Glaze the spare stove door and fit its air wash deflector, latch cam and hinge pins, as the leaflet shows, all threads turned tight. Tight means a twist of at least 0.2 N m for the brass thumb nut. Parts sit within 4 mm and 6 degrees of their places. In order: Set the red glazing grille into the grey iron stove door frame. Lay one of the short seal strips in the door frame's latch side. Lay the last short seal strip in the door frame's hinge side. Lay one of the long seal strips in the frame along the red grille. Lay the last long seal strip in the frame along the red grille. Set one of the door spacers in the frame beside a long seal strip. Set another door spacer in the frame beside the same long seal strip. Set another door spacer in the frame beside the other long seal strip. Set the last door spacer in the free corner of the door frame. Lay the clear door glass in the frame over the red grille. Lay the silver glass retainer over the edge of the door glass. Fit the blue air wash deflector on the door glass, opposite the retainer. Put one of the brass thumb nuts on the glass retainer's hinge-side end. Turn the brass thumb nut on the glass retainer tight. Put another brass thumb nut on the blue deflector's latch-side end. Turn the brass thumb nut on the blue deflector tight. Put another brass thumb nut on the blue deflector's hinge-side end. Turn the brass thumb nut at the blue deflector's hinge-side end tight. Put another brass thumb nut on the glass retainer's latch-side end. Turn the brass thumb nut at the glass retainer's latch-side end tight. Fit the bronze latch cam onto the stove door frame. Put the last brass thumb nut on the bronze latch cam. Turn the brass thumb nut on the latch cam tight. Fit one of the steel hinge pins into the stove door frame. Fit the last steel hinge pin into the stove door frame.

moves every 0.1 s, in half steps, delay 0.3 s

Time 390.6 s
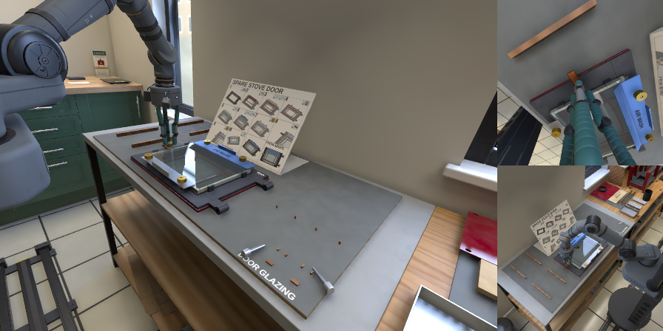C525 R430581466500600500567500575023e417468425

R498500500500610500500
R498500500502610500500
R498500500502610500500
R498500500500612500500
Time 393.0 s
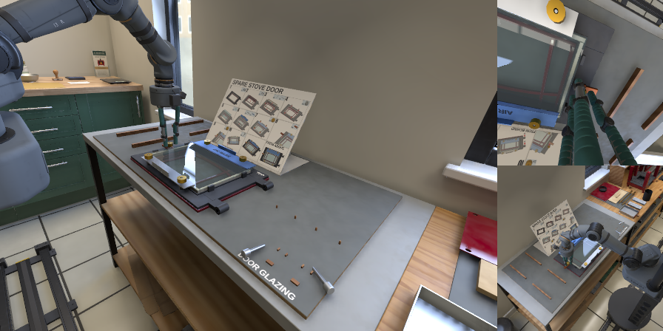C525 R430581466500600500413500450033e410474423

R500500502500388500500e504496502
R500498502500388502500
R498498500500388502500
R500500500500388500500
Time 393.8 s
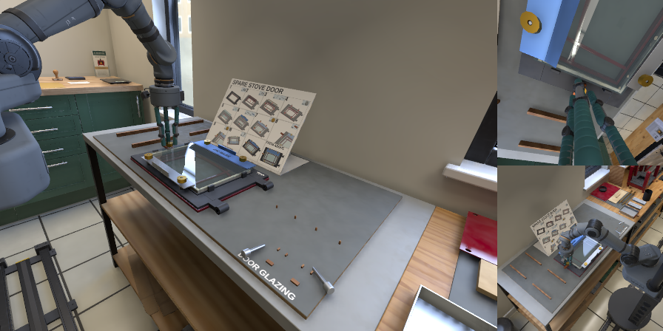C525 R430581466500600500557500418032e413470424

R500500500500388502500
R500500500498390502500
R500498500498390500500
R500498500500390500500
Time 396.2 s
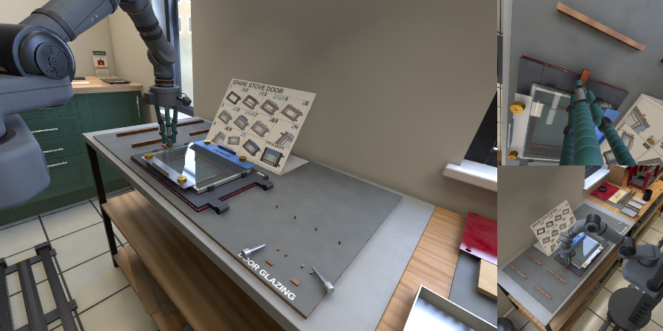C525 R430581466500600500487500599024e419467425

R498498500500612500490
R498498500500612500500
R498498500500612500500
R498498500502610500500
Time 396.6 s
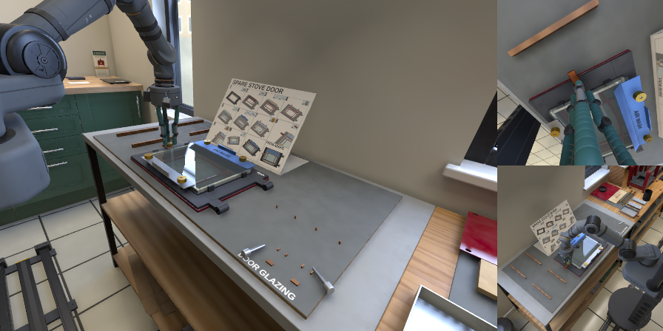C525 R430581466500600499565500576024e417468425

R498498500502612500500
R498498500500610500500e488508497
R500498500500610500500
R500498500502612500500
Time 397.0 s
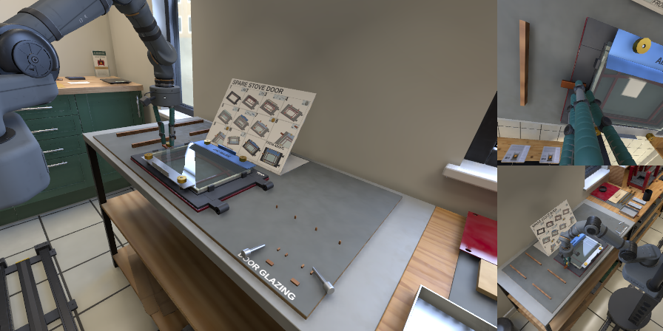C525 R430581466500600500600500503023e415469425

R500498500502612500500
R500498500500612500500
R500498500500612500500
R500498500500610500500
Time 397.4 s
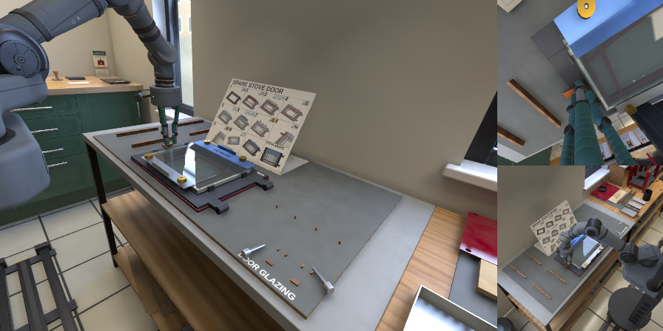C525 R430581466500600500571500429023e413470424

R500500500500610500500
R500498500500612500500
R500498498500612500500e485512491
R500498498500610498500
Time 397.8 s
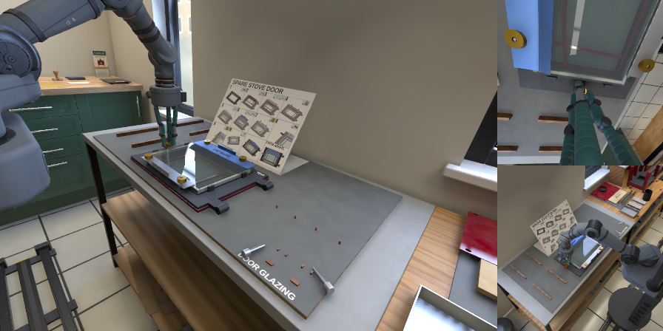C525 R430581466499600500495500400023e412472424

R500500498500612498500
R500500498500612500500
R500500498500612500500
R500500498500612500500
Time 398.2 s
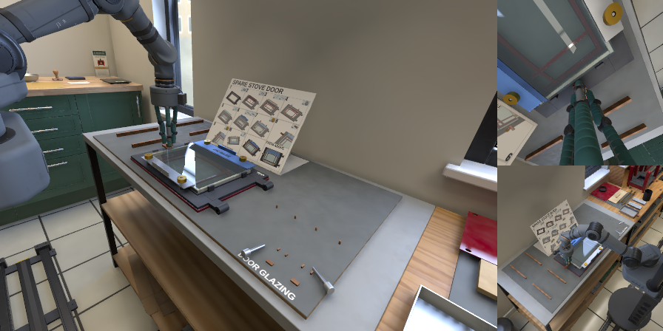C525 R430581467500600500430500428023e410474423

R500498498500596500510
R500498498500518500509
R500500498500436500500
R500500500500396500500
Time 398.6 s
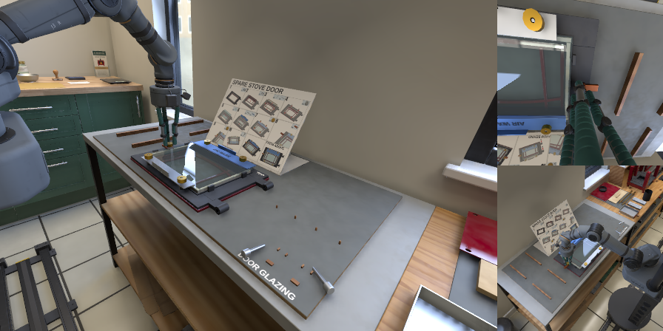C525 R430581467500600501400500510024e408476422

R500500502500388500500
R498500500500388500500
R500500500500388500500
R500500500500388500500
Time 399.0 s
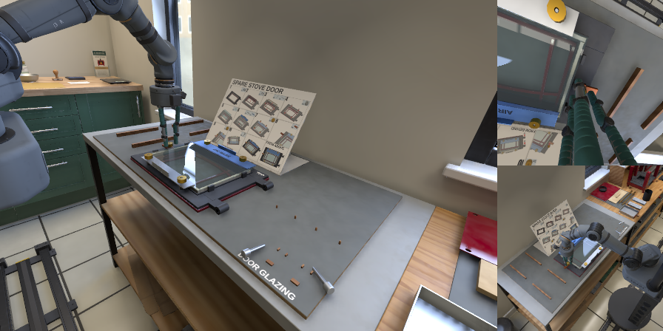C525 R430581466500600500413500450033e410474422

R500500500500390500500
R500500500500388500500
R500500500500388500500
R500500500500390500500e504498502
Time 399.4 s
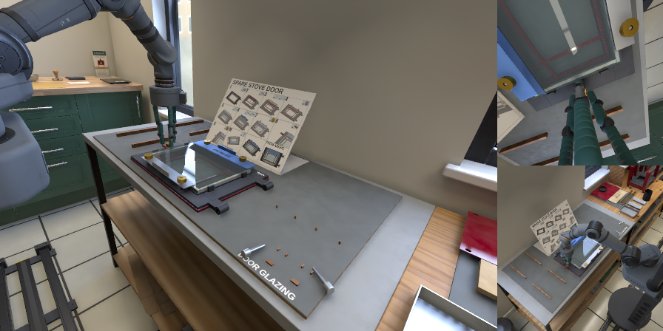C525 R430581466500600500478500402033e411472423

R500500500500390500500
R500500500498388500500
R500500500498388500500
R502500502500390502500
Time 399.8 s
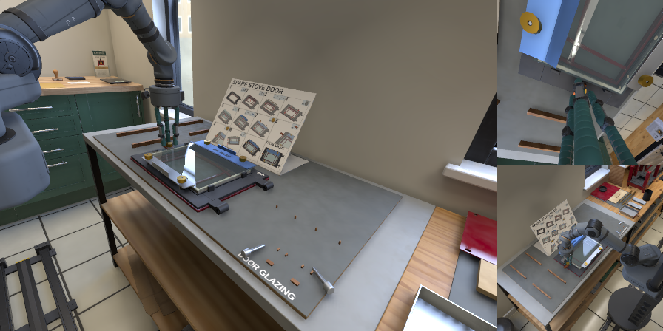C525 R430581466500600500557500418033e412470424

R500500500500388502500
R500500498500388500500
R500500500500388500500
R500500502500390500500
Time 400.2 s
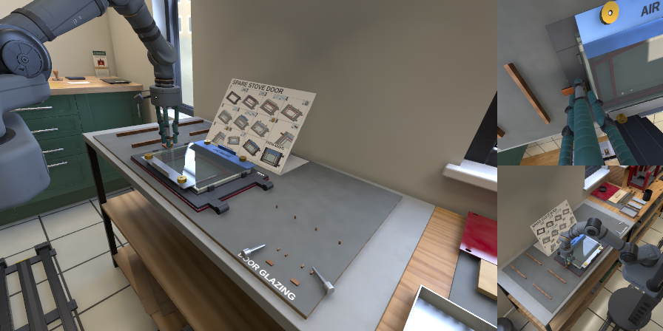C525 R430581466500600500599500487033e415469424

R500500500500390500500
R500500500498388500500
R500500500498388500500
R500500500500390500500
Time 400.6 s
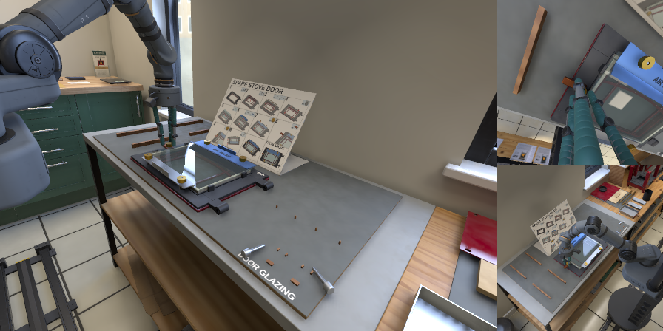C525 R430581466500600500577500564033e417468425

R500500500500388502500
R500500500500390502500e504500500
R500500500500390500500
R498500500500388500500
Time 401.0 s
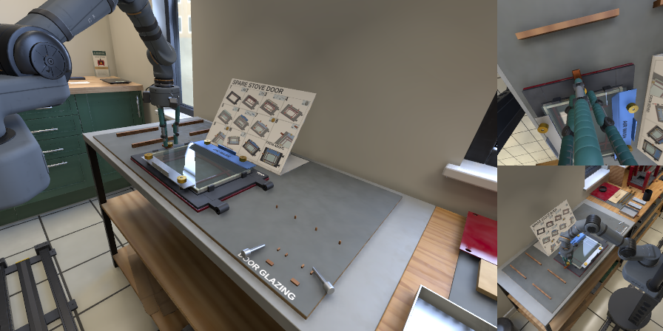C525 R430581466500600500504500600033e419467425

R500500500500396500500
R502500500500436500500
R500500500500476500500
hold
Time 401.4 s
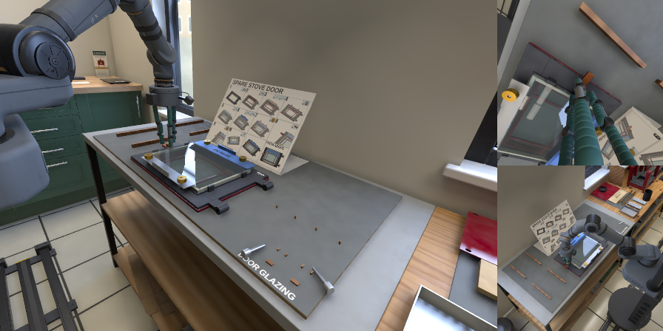C525 R430581466500600500431500572033e420467425

hold
R502500500500546500483
R502500500500592500500
R500500500500612500500
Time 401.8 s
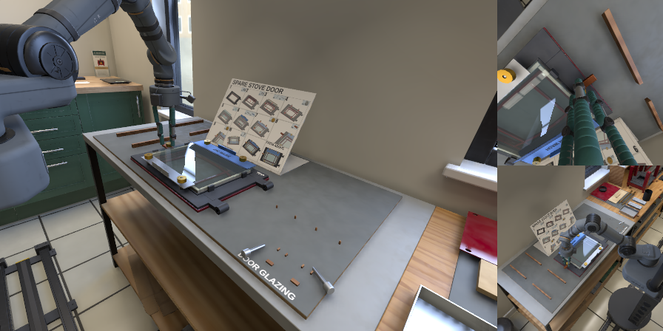C525 R430581466500600500423500564033e420467424

R498500500500612500500
R498500500500612500500
R498500500500610500500
R498500500500610500500
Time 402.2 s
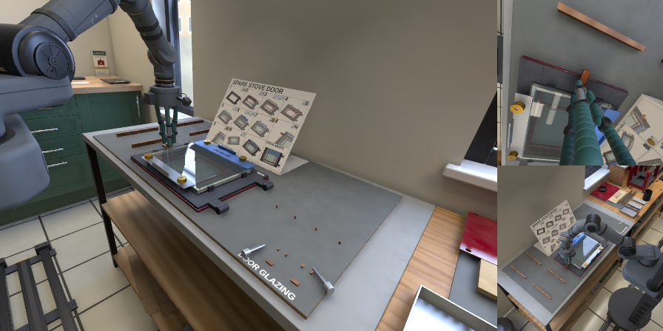C525 R430581466500600500487500599024e419467425

R500500500500612500500
R500500500500612500500
R500500500500612500500e486506497
R500500500500612500500
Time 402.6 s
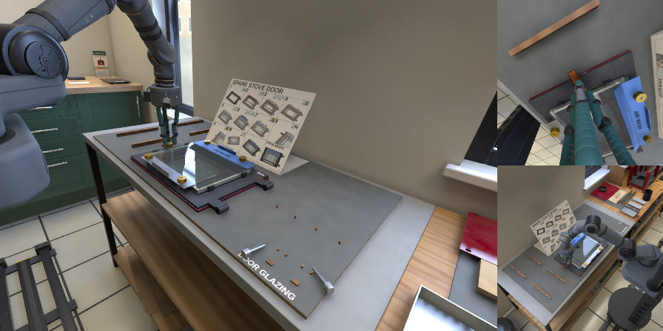C525 R430581466500600500564500576024e417468425

R500500500500612500500
R500500500502610500500
R500500500502612500500
R500500500500612500500
